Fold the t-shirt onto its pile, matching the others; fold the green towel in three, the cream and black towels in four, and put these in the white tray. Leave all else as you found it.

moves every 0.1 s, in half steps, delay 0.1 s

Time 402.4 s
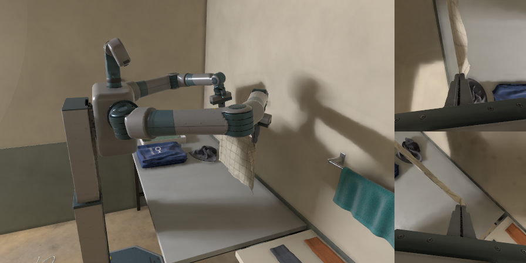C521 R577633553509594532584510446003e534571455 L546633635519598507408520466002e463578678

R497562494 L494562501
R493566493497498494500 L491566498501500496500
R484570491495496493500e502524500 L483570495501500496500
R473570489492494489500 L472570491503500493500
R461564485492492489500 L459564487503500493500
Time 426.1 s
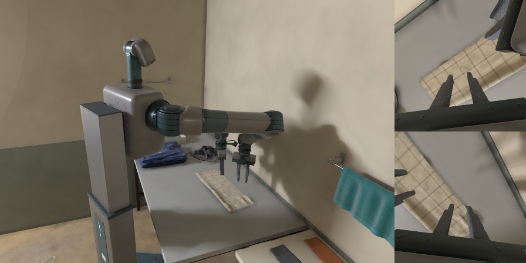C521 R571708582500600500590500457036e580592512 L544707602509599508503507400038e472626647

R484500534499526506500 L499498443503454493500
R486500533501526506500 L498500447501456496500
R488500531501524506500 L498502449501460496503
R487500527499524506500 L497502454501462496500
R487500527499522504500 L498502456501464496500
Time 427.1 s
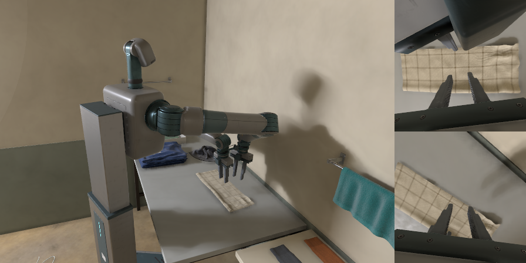C521 R567708592492600500573506432042e578596520 L545708584509599514553508415041e478633633

R491500518498514502500 L497502472501476496500
R491500516498514502500 L497502472501478496500
R492500512 L497500482502484498500
hold
L497498496
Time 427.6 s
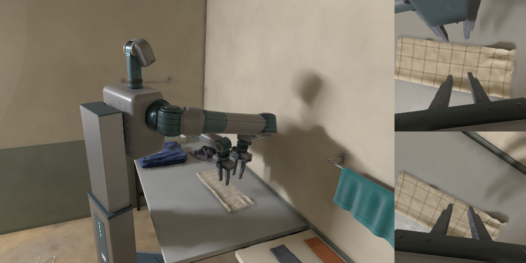C521 R566709596490600500566507425042e577597523 L545709578508598517565507425041e479636628

hold
hold
B500500499
B500500490
B499500473
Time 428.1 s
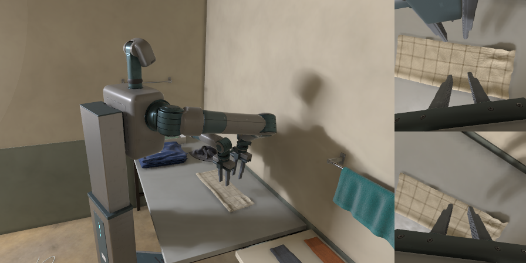C521 R566709596490600500565507425042e577598523 L545709578508598517566507426041e480636627

B498501456
L499496496500500500500 B497501445
L497496496 B497501439
B497501440
B497501448
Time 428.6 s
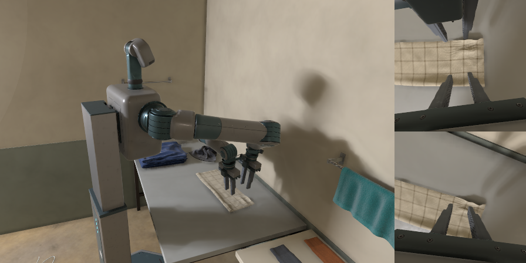C521 R576709563491600503548507413042e571597489 L551709550512598515549507413041e498636612

B498500462
R497498505500500500500 B499500480
hold
hold
hold
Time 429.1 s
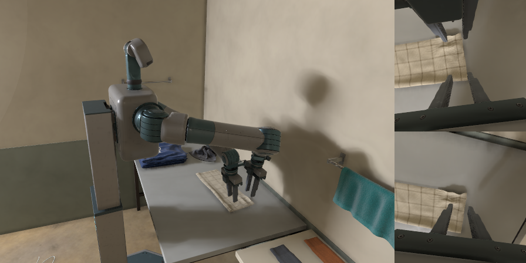C521 R577709552491599504542507409042e567598478 L552709540513598514543507410041e504636606

hold
hold
hold
hold
hold
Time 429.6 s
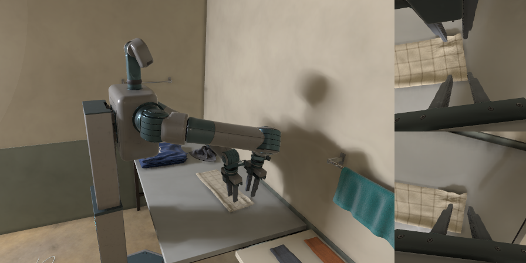C521 R577709552491599503542507409042e567598478 L552709540513598514543507410041e504636606

R498510502 L496510501
R500522502 L496522499
R501538504500500498500 L496538499498500502500
R503550506 L496550499
R503558506502500498500 L496558499498500502500
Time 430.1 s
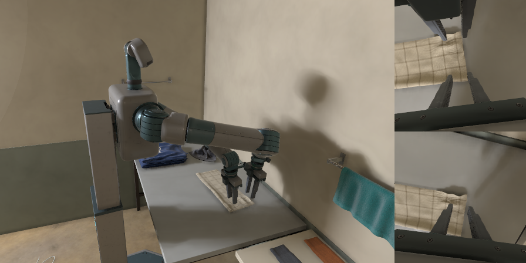C521 R578713552491600503542507409042e567600480 L552713540512598514543507410041e503638605

R505560505502500498500 L495560497498500502500
R503552506 L496552499498500502500
R503542504 L495544497
R500526502 L496526499
L496514499498500500500
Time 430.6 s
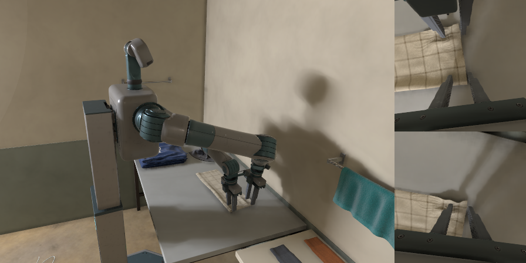C521 R579724553491600504542507409042e565609483 L551725540510599513543507410041e500644602

hold
R498500500500500498500
hold
hold
L498498502
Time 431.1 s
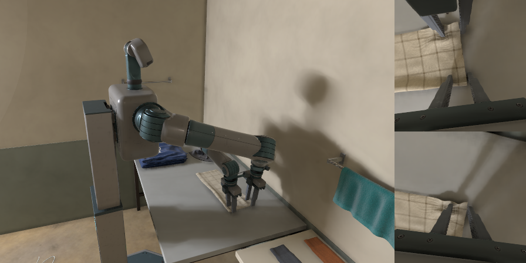C521 R579725553492600504542507409042e565609483 L551725539510599512543507410041e499644602

R496500501 L498500502
R496502501 L498502502
R496504501 L498504502
R496506501 L498504502
R496506503 L498504500
R496506501 L498504500
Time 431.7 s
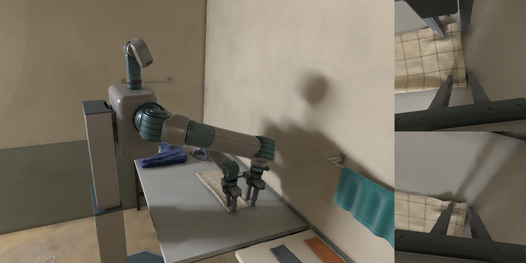C521 R579726553492600504542507409042e565610484 L551726540510599512543507410041e499644602

R496506501
R496506501 L498502500
hold
R496506501500500500491 L498502500500500500495
R496504503 L496504503
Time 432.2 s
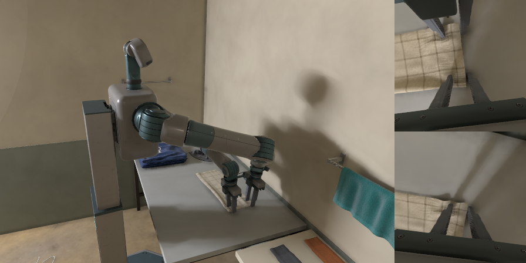C521 R579727553493600504542506409042e565610484 L551726540510599512543507410041e499644602

R495504507502500502490 L495504507500500500489
R494502509502500502496 L494502509
R492502510500500500490 L494502513502500502490
R490502510500500500500 L492502514502500502490
R492502510500500500496 L492502514502500500496
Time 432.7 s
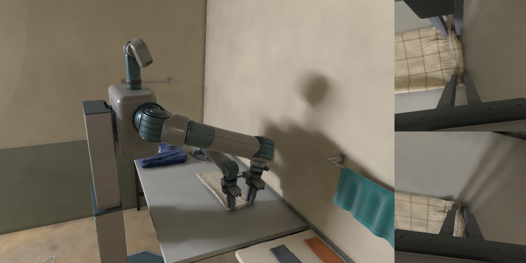C521 R579727555493600504542507409021e565610485 L551726540510599512543506410021e499645603

R493502507 L492502514
R493502507500500500493 L492502512500500500492
R494502509 L492502512
R494504509500500500494 L494502509500500500497
R494504509500500500494 L494502511
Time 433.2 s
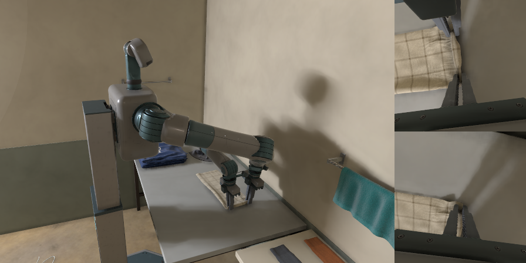C521 R578727557492600504542507409009e565611486 L550726543510599512543507410006e498645605

R493504507 L494502511
R493502507 L494502509
L493504507
R495504505 L495504505500498502490
hold
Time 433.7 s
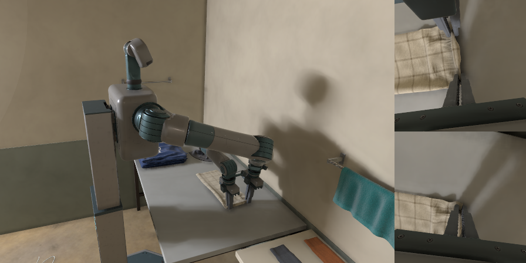C521 R577727558492600504542507409009e564611487 L550726544510599512543507410004e498645606

hold
L496502503500500500500
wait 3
R494488503 L494488509
R493474507 L490474514498500500500
R492458512498500498500 L488460521
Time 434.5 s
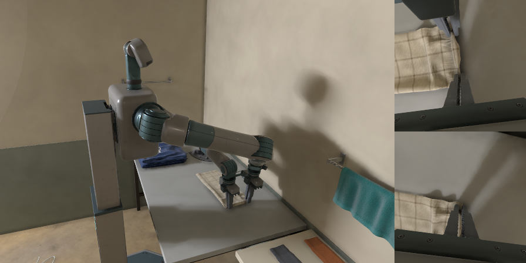C521 R577727558492600504542507409009e564611487 L549726544510599512543507410004e498645606

R491446516 L486450523496502499500
R488440521496500499500 L483444528496502499500
R485436527496500499500 L480440534496500499500
R479432539496500499500 L478434543496500499500
R475428550496500499500 L475430552496500499500e494470573
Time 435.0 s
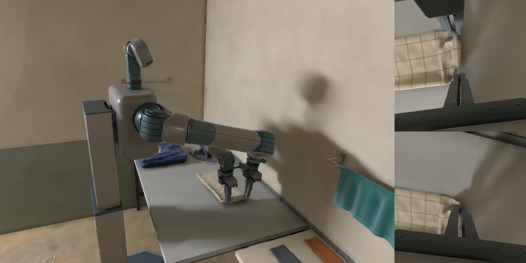C521 R575717561493600502542505409009e566604489 L547717549511599510542505410004e497642615

R471428561495498497500 L471428561496500499500
R466426568493498497500 L468426565496500499500
R463428572493500497500 L466428570494502499500
R463430574493500497500 L465430572493502497500
R465436572493500497500e485466582 L465436572493502497500
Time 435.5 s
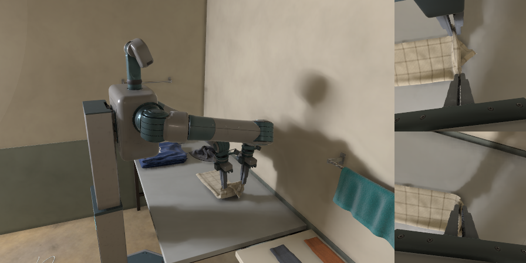C521 R570703573495600499542501409009e566596498 L542703560512599506542501409004e494637631

R465440570493500497500 L465440570493500497500
R466446566493500497500 L466448568493500497500
R469452561493500497500 L469454563493500497500e459472575
R472460556493500497500 L472462556493502497500
R473466552493498497500 L475466550493502497500
